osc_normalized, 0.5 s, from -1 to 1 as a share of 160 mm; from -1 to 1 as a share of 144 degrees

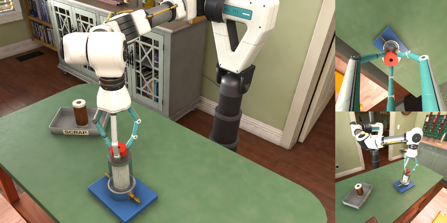R 646 36 191, 0 0 -100, -31 95 0, 38, tips 0 -25 199, 22 13 199, -23 13 200. Camera 1010 551 744, -61 -56 -56, -69 73 2

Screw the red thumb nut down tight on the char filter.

[0.002, 0.003, 0.003, -0.002, 0.001, -0.225, 0.74, 0.000, -0.020, 0.010, 0.036, 0.010, 0.013, -0.033, 0.016, 0.012]
